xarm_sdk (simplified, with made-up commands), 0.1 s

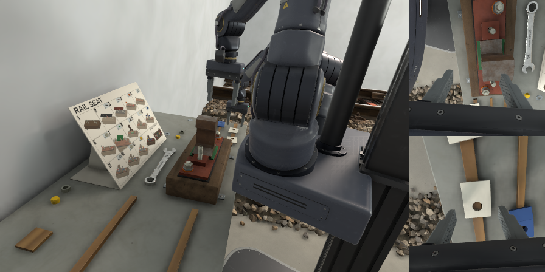R 448 -467 47, 1 0 -100, 95 31 1, 64. L 312 -18 303, 0 0 -100, 98 19 0, 72. Base. Camera -42 660 514, 47 -78 -42, -84 -54 8
right.set_servo_cartesian([448.3, -466.6, 47.3, 179.7, 0.1, 108.0])
right.set_gripper_position(496)
left.set_servo_cartesian([311.9, -17.8, 302.6, -180.0, -0.1, 100.9])
left.set_gripper_position(556)
base.move(0.0, 0.0, 0.0)

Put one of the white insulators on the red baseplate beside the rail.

right.set_servo_cartesian([448.7, -466.2, 28.1, 180.0, -0.3, 108.0])
left.set_servo_cartesian([312.1, -17.9, 302.9, -180.0, -0.1, 100.9])
